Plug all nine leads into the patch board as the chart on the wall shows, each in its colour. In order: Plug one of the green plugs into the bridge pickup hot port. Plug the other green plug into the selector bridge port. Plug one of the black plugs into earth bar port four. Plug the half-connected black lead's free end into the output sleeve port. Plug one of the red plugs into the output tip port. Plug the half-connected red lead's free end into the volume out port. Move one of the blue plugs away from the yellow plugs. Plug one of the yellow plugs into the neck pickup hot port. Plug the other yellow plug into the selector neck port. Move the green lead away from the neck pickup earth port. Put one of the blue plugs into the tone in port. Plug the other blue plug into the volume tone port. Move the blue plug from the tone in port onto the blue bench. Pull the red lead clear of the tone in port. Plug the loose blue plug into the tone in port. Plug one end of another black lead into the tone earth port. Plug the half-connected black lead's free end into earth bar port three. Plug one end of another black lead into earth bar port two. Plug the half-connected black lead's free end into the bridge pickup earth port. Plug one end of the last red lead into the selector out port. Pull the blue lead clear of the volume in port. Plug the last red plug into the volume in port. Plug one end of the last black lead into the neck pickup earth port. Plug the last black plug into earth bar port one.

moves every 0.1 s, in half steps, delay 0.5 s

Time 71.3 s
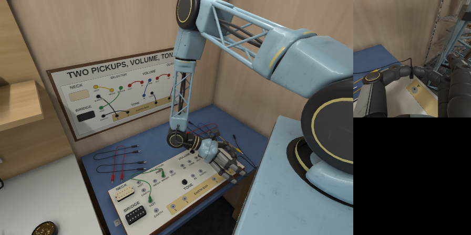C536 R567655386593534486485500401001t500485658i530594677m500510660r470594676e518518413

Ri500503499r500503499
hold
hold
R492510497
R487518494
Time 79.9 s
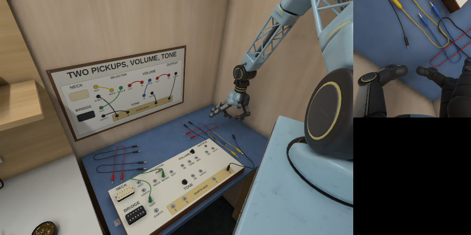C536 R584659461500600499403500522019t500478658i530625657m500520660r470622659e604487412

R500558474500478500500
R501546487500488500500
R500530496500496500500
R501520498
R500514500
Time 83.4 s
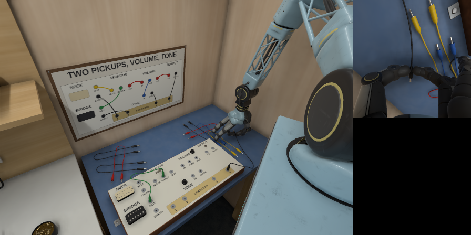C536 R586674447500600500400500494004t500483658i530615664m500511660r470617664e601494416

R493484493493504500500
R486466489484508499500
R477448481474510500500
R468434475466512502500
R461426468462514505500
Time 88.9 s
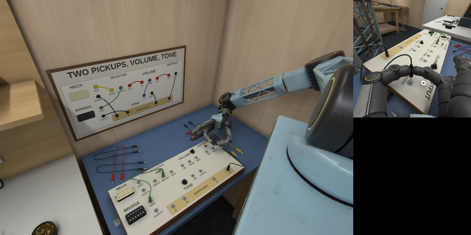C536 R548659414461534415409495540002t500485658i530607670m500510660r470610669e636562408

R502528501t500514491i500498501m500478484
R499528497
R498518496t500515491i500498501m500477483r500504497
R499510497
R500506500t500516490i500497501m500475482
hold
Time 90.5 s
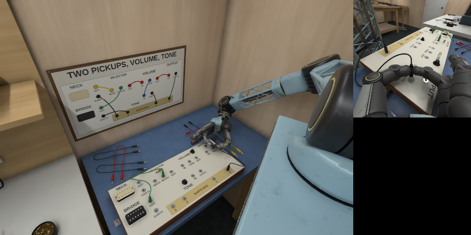C536 R548664414461534415408495540001t500485658i530598675m500510660r470605672e635566408

R500506500
hold
hold
R501502506
R501498510
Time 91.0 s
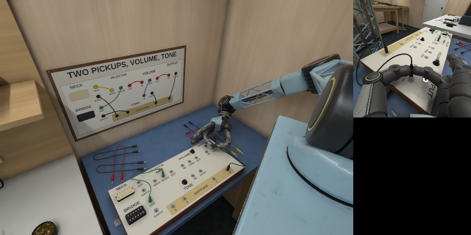C536 R548664414461534415409495540001t500485658i530595676m500510660r470604673e635565408

R503498514506502499500e506494499
R505498515512502496500e510482499
R505498515520502491500e514464500
R503500514522502490500
R503502511522502490500
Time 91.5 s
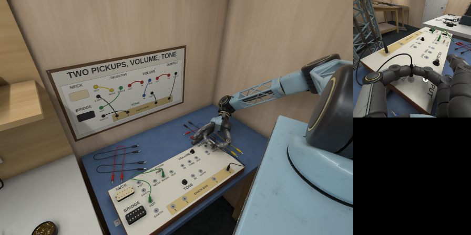C536 R548664415461534415409495540001t500485658i530594676m500510660r470602674e634565408

R502504508520500491500
R502504508513500494500
hold
hold
R504508512
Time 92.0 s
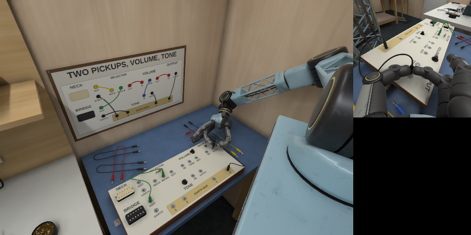C536 R548664417462549421409495540002t500485659i530594676m500510661r470602674e638557408

R505512515
R505516515
R503520511
R502518508
R501518506
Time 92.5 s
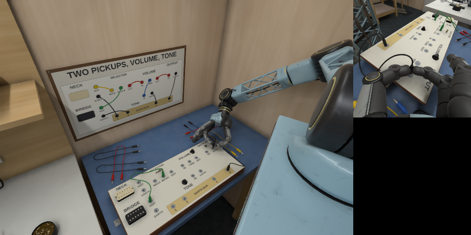C536 R548664417464554424408495540002t500484659i530594676m500510661r470602674e638554408

R500516504502500501500
hold
hold
Rt500511493m500484490r500503498
R500506504t500500501m500499500r500501500
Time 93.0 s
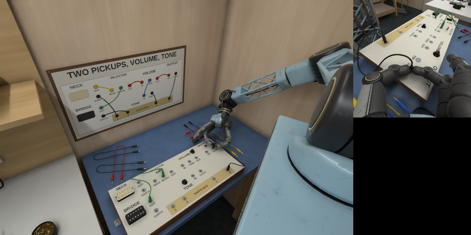C536 R549667418464554424409495540003t500484660i530594676m500510661r470602674e637556408

R500504504t500499500m500501500
R498502503502500501500t500499500
R498498499t500499500m500502500
R498496499t500499499i500502499m500502500
R499494502t500495499i500507497m500506500r500505497
R502488504t500492498i500515492m500508499r500513491
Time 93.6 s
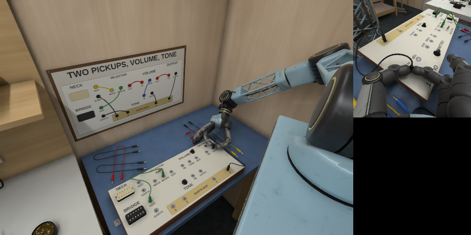C536 R549668419463554424409494540003t500483660i530594676m500510661r470601675e637556408

R505476510t500495498i500517491r500515489
R508462517t500499499i500516490r500509493
R509454520i500513491r500511491e508472498
R512452519i500511491e508472498
R509464515t500501500i500508494r500507494e506482499
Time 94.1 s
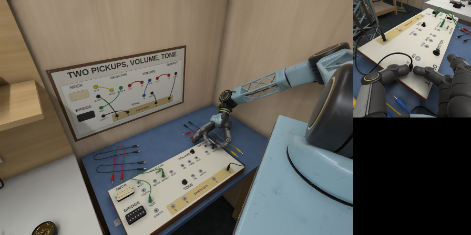C536 R549667419463554425409494540011t500480659i530599674m500514661r470605672e637555408

R505476510
R501490506
hold
R500500500
hold
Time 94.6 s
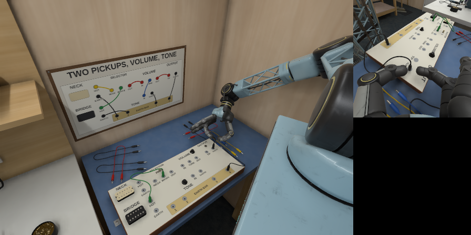C536 R551657424463555425409494540019t500477658i530621660m500520660r470622659e639549408

hold
Re486482510
Re470460521
R498500499e464448524
hold
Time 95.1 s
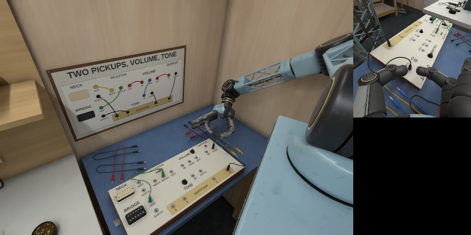C536 R552655425463554425409494540019t500478658i530624657m500520660r470625657e639548408

hold
hold
hold
hold
hold
hold
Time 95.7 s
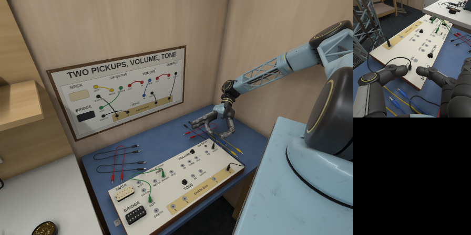C536 R551655424463554424409494540019t500478658i530624657m500520660r470625657e634540412

R496500502504496498500e499500502
R491498506508492495500e495500504
R483498513516484493500e486490508
R478498517521478492500e469472516
R470496521525476490500e456460522
R467496527527476491500e447452524
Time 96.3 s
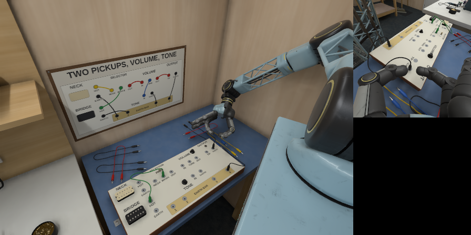C536 R552655425463554425409494540019t500478658i530624657m500520660r470625657e634540412

R465496530529476492500e446454523
R466498528529474495500
R464498527531474496500
R466496528531474496500
R466496528530476497500
